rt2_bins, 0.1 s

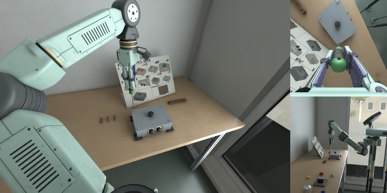R 650 -76 257, 0 0 -100, -82 58 0, 30. Base. Head -16 37. Camera 240 -24 491, 77 -21 -61, -27 -96 0

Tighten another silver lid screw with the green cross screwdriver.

0 129 128 128 128 128 173 255 128 128 128 128 128
